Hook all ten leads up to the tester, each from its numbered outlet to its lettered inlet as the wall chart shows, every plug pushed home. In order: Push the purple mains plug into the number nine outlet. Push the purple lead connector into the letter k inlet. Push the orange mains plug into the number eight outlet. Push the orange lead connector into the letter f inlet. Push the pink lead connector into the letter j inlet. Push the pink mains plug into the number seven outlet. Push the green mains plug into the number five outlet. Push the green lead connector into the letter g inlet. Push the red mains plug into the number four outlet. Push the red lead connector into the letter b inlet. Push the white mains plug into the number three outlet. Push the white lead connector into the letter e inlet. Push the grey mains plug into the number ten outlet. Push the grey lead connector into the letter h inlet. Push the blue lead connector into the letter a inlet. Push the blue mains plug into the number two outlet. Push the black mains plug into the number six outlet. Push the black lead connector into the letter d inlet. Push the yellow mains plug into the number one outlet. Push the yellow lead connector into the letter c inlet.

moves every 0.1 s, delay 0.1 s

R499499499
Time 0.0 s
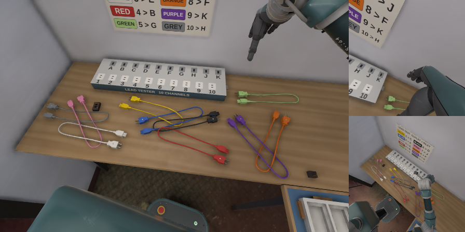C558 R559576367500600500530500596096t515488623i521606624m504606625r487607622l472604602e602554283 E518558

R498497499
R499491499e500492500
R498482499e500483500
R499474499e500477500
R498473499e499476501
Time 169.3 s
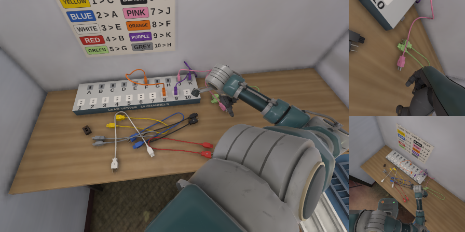C558 R562645353547576455524538589030t515516624i515578625m506544574r490540566l478539560e593595296 E455557

R502505499509524490500e496493520
R501508509507523489500e497472541
R500510519506522489500e491465552
R498510530506520490500e480476550
R497510536505518492500e472491542
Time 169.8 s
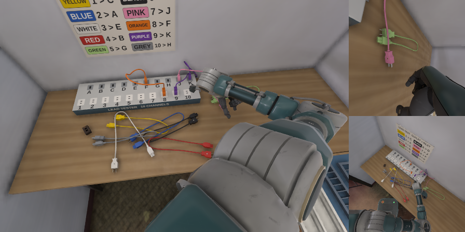C558 R562648355541575449564516575030t515516624i515578625m506544574r490540566l478539560e589589309 E455557

R497510540504515493500e466502536
R497510542503512493500e461509531
R496509543502511494500e457515526
R496506529502507496500
R497502511
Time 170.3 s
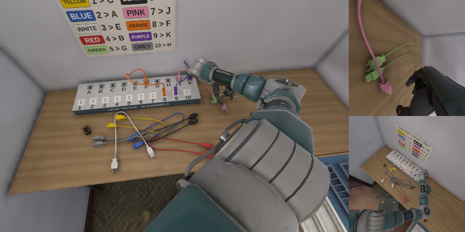C558 R561653376537573443583502556030t515516624i515578625m506544574r490540566l478539560e571590327 E455557

hold
hold
hold
hold
R499500499
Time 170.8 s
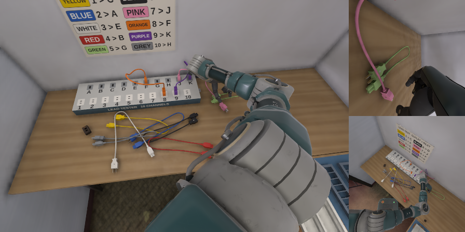C558 R560653379537573443584500554030t515516624i515578625m506544574r490540566l478539560e567591328 E455557

R499500499
R499500499
hold
hold
R501510496t500502500i500498500
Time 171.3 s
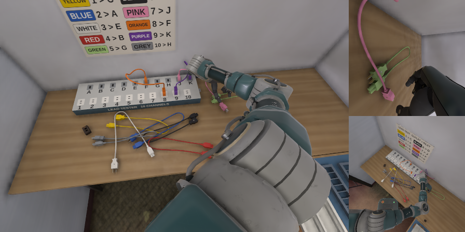C558 R560654379537573443584500555030t515516624i515578625m506544574r490540566l478539560e567591328 E455557

R502521494t500507500i500493500
R503526493t500504500i500495500
R503523494500500500500t500508499i500493499m500500499r500500499l501500499
R504518493t499500500i500498500m501500500r500500501l501500500
R504513492t500503500i500496500m500500501
